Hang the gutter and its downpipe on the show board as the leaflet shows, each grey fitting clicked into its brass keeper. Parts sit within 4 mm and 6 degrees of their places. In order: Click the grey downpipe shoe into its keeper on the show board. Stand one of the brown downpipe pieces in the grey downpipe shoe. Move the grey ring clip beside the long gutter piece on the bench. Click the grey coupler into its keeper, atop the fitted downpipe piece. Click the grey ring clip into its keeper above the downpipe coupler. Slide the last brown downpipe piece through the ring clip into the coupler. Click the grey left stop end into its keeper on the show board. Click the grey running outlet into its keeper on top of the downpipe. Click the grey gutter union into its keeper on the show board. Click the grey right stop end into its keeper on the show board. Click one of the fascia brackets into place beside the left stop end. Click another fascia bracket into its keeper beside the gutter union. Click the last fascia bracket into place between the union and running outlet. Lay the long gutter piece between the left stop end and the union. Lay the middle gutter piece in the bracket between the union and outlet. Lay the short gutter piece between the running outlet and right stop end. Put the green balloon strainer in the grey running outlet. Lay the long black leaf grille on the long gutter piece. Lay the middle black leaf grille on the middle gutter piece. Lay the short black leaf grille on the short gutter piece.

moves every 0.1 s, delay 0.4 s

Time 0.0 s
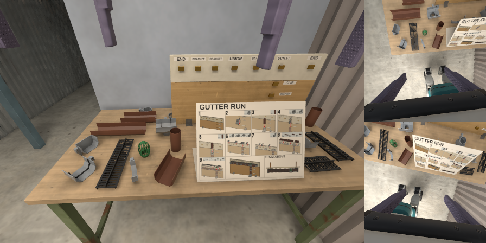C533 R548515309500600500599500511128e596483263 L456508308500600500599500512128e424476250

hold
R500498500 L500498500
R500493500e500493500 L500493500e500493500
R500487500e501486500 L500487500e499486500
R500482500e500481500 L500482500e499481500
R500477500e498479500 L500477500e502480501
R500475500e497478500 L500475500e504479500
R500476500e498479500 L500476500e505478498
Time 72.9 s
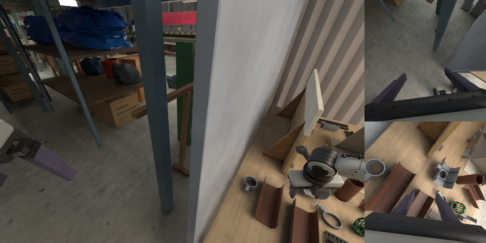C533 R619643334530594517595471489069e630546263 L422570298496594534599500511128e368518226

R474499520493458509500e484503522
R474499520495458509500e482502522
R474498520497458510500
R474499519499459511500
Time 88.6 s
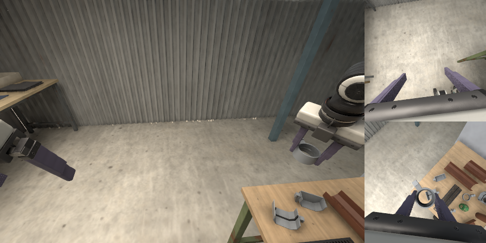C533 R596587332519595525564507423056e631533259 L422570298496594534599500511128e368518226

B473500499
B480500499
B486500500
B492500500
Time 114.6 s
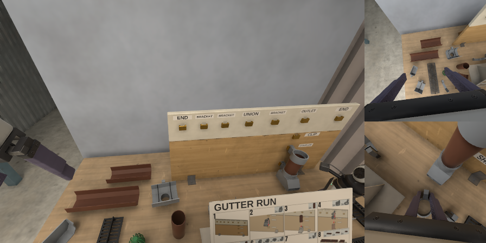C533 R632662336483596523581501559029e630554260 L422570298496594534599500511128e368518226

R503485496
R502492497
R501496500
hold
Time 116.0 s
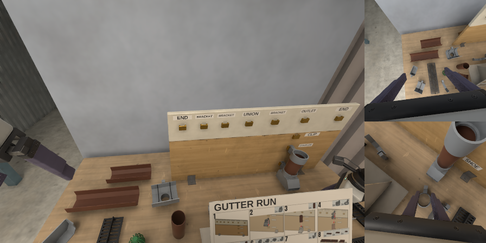C533 R635650333483596524581500559037e634549252 L422570298496594534599500511128e368518226

R497520504
R497517504
R498511503
R499506502500500500463
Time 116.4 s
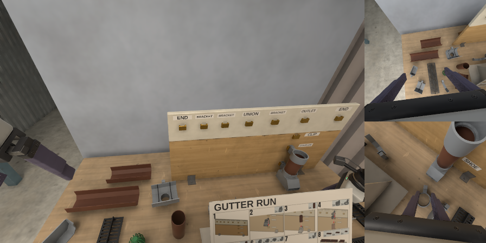C533 R635650333482595524580500560037e634549253 L422570298496594534599500511128e368518226

R500503500
R500502500
hold
hold
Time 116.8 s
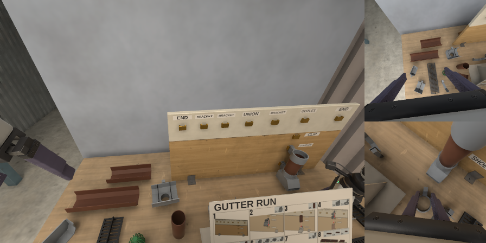C533 R634658334482596524580500560037e632552257 L422570298496594534599500511128e368518226

hold
hold
R500487500
R500471500
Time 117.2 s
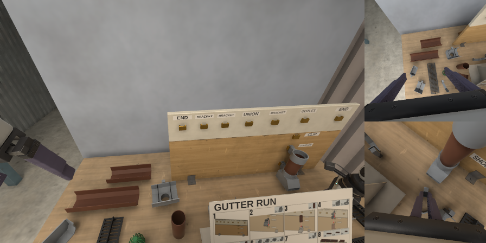C533 R633660335482596524580500560014e632553258 L422570298496594534599500511128e368518226

R499456500
R499447501
R499442504499502500500
R498442507499504500500
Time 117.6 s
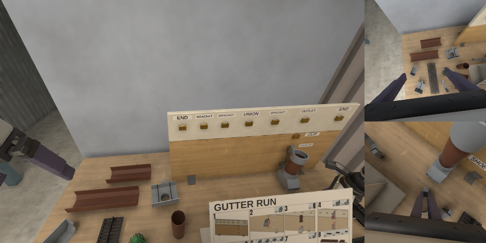C533 R633658334482596524580500560014e632552257 L422570298496594534599500511128e368518226

R496443512499506500500
R495445518499509500500
R494448525499513500500e495490517 Le500500500
R493451530500516500500
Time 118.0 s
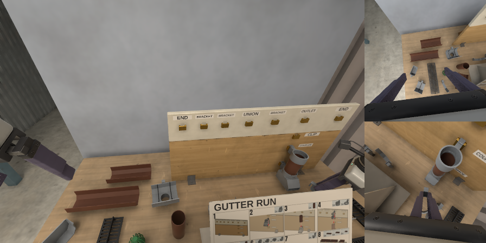C533 R633632336483596524582500558014e636546249 L422570298496594534599500511128e368518226

R493454535500518499500
R492461536500519499500
R492471536501517500500
R493483534501514500500
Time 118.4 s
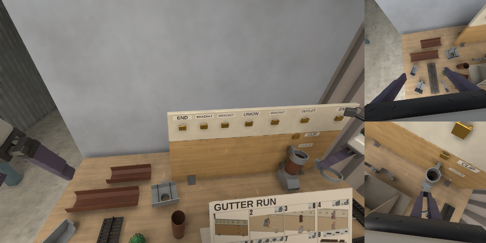C533 R631608345488596525590500543014e635542251 L422570298496594534599500511128e368518226

R495498529501510500500
R497510523
R499512515501502500500
R499508508
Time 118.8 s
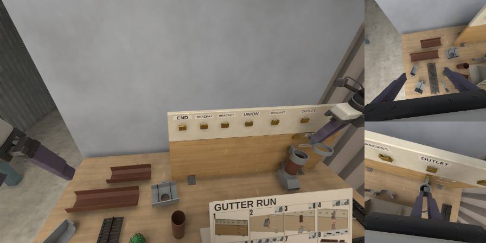C533 R627593360495596527598500518014e629538265 L422570298496594534599500511128e368518226

R500503503
R500501501
R500501501
hold
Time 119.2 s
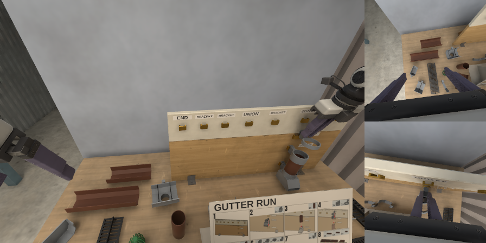C533 R626596368497596528599500511014e623538275 L422570298496594534599500511128e368518226

hold
hold
R500500502501499500500
R500501505
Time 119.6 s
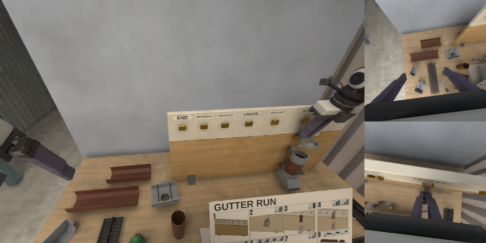C533 R626597370497596528599500511014e622538275 L422570298496594534599500511128e368518226

R499502505501499500500
R499504505
R500506502
R500508501
R499510501
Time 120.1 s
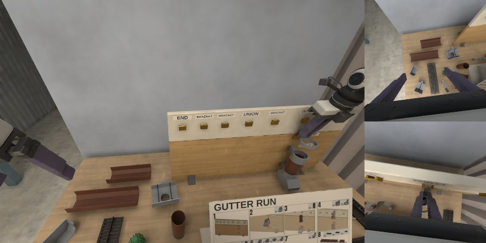C533 R626597371497596529599500512014e622538276 L422570298496594534599500511128e368518226

R499510501e500500499
R500509501
R500507500
hold
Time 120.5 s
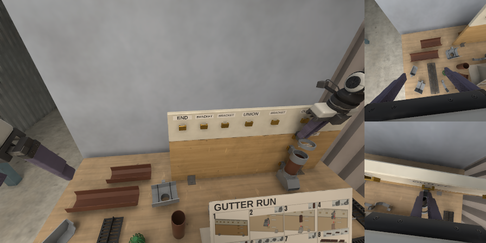C533 R626600372497595530599500512014e621539277 L422570298496594534599500511128e368518226

hold
hold
R500502501500500500529
hold
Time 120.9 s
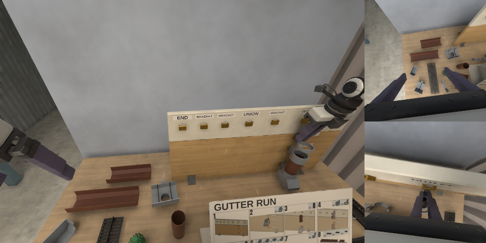C533 R626603372496595530599500512014e622540277 L422570298496594534599500511128e368518226

hold
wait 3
R501498495
R501496487
R502498486
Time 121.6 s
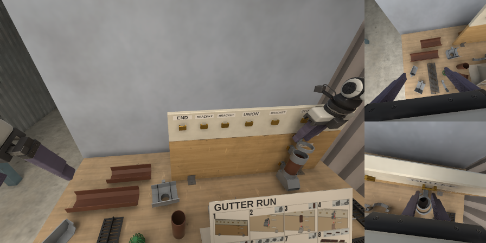C533 R626604372497595530599500512043e621540276 L422570298496594534599500511128e368518226

R502503493
R501508499
R500510501
R500512500
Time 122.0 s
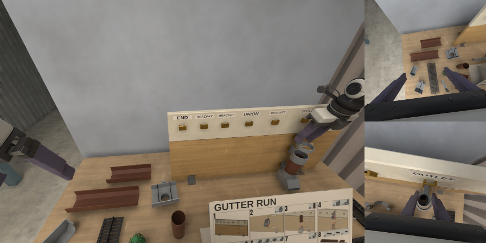C533 R626603368497595530599500512043e624540274 L422570298496594534599500511128e368518226

R500516500
R500518500
R500518500498500501500
hold
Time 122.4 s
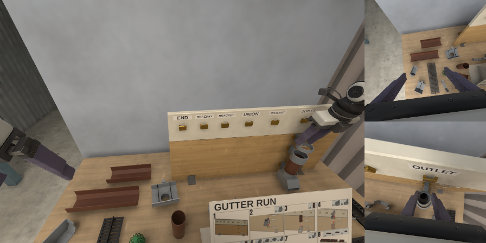C533 R627604368497595531599499512043e625540272 L422570298496594534599500511128e369518227

hold
R499498495499500500500
R495482490500500500529
R483476485501503501500
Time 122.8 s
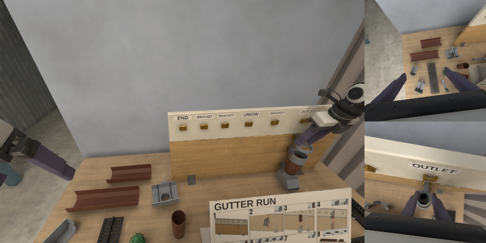C533 R627605368497595531599499512043e626541273 L422570298496594534599500511128e369519227

R469482479499505501500
R457491476498506501500e506493488
R450494474498508501500
R447494471497508501500
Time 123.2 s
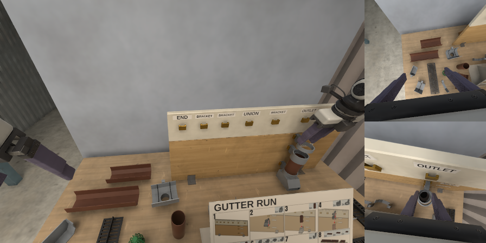C533 R625600364497595531599499511044e627540269 L422570298496594534599500511128e368518226

R446493471497508501500
R445494472498507501500
R445494472498507501500
R445494472497507501500
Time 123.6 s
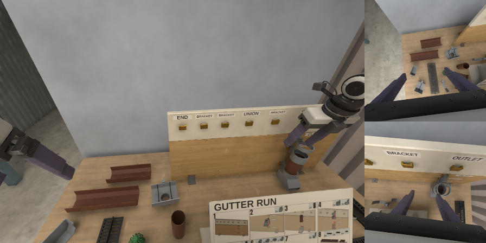C533 R605595353500595530600500501072e630537263 L422570298496594534599500511128e368518226

R444494473497506501500e488490520
R444495473498506501500e484487523
R445496473498506501500
R445496473498506501500
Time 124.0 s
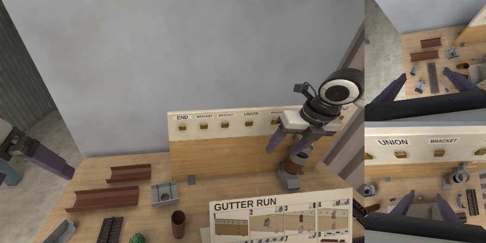C533 R582592341503596527599500489072e629536265 L422570298496594534599500511128e368518226

R445495473498505501500
R445496474498505501500
R444496474499505501500e458485532
R444497474499505501500e453484530
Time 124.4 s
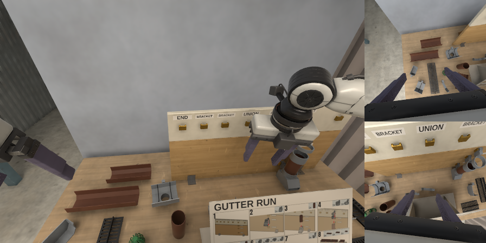C533 R560590330505597525598500481072e622532275 L422570298496594534599500511128e368518226

R444499475499505501500e449487527
R445504476499505501500e445492524
R446510477499505501500e443495520
R449522480498504501500
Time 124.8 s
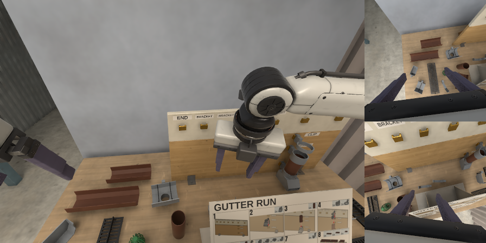C533 R536589318506597523596500473072e606526289 L422570298496594534599500511128e368518226

R455535485499504501500
R467547493499503501500
R478554499500502501500
R489555504500501501500
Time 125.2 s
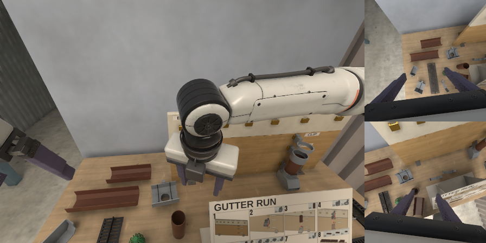C533 R509592306508597521594500465072e581522300 L422570298496594534599500512128e368518226

R497551507e495527503
R502543508e498520501
R503533506e501518501
R502521504e502513500
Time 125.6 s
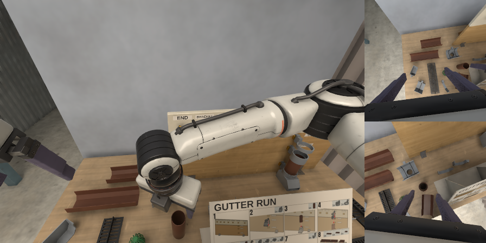C533 R496612303509598519592499461072e563531305 L422570298496594534599500511128e368518226

R502512503
R501506502
R500502501
hold
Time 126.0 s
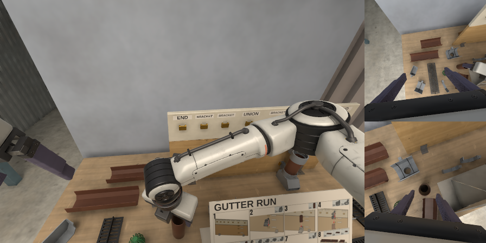C533 R496630305509598519592499461072e561542306 L422570298496594534599500511128e368519226

hold
R501512504500501500500
R501525507
R501530508
